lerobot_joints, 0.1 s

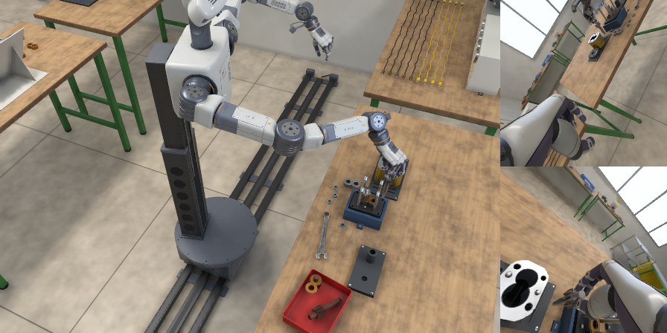R joints 79 13 -83 46 42 -72 64, 777 -179 153, -2 -11 -99, 90 -43 3, 9, tips 15 34 125, 24 58 126, 6 57 124, -10 42 57, -22 41 52. L joints 33 97 -43 108 104 -40 -35, 480 465 217, 14 15 -98, -78 62 -2, 19, tips 15 -23 124, 15 -71 125, 7 -44 74, -10 -41 66, -21 -40 59. Torso joints 815. Base. Camera 497 -1351 1372, -14 67 -73, 98 18 -3
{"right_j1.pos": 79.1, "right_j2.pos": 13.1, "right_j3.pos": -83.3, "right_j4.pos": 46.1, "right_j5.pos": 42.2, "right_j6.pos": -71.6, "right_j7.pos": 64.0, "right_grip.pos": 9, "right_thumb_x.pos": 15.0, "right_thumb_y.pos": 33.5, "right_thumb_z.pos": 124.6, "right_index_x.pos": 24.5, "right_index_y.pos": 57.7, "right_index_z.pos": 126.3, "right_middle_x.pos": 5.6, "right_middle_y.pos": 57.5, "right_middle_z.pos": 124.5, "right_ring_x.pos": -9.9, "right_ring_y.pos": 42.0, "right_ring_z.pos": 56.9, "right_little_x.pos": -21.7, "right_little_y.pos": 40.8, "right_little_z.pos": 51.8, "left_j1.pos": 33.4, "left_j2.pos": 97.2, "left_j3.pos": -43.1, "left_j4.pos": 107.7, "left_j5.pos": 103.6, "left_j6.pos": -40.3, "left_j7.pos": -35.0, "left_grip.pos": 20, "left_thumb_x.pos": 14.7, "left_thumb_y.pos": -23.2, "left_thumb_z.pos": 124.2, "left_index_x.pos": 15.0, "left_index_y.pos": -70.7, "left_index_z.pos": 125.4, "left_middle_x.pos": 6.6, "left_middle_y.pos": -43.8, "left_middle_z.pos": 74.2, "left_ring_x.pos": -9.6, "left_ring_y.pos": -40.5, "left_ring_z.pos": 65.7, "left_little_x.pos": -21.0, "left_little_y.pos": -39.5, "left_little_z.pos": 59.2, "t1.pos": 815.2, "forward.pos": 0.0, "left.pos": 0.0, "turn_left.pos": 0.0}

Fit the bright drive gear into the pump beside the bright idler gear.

{"right_j1.pos": 83.1, "right_j2.pos": 15.9, "right_j3.pos": -80.9, "right_j4.pos": 51.4, "right_j5.pos": 43.7, "right_j6.pos": -77.3, "right_j7.pos": 61.6, "right_grip.pos": 0, "right_thumb_x.pos": 17.0, "right_thumb_y.pos": 51.5, "right_thumb_z.pos": 117.6, "right_index_x.pos": 21.5, "right_index_y.pos": 45.7, "right_index_z.pos": 121.3, "right_middle_x.pos": 5.6, "right_middle_y.pos": 51.5, "right_middle_z.pos": 121.5, "right_ring_x.pos": -9.9, "right_ring_y.pos": 43.0, "right_ring_z.pos": 55.9, "right_little_x.pos": -21.4, "right_little_y.pos": 41.0, "right_little_z.pos": 51.0, "left_j1.pos": 33.4, "left_j2.pos": 97.5, "left_j3.pos": -43.2, "left_j4.pos": 107.9, "left_j5.pos": 103.7, "left_j6.pos": -40.0, "left_j7.pos": -35.0, "left_grip.pos": 20, "left_thumb_x.pos": 14.9, "left_thumb_y.pos": -23.7, "left_thumb_z.pos": 124.2, "left_index_x.pos": 15.0, "left_index_y.pos": -70.5, "left_index_z.pos": 125.4, "left_middle_x.pos": 6.6, "left_middle_y.pos": -43.9, "left_middle_z.pos": 74.4, "left_ring_x.pos": -9.6, "left_ring_y.pos": -40.5, "left_ring_z.pos": 65.7, "left_little_x.pos": -21.7, "left_little_y.pos": -39.5, "left_little_z.pos": 59.1, "t1.pos": 815.5, "forward.pos": 0.0, "left.pos": 0.0, "turn_left.pos": 0.0}
